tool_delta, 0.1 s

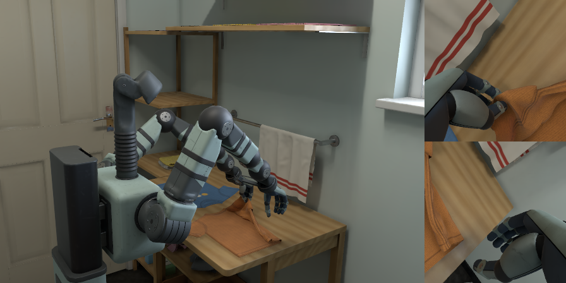R 216 587 1313, 1 100 -1, 72 0 70, 30, tips 13 18 105, 17 61 105, 4 60 105, -10 62 102. L 143 654 1568, 0 100 1, -82 1 -57, 0, tips 15 -42 101, 18 -52 107, 1 -44 104, -11 -41 103. Base. Camera 726, 0 25 97, 100 -1 0

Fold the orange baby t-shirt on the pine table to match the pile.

R500500500t500500500i500500500m500501500r500500500 L500487504503501500500t503473481i497529486m503508495 B500500500
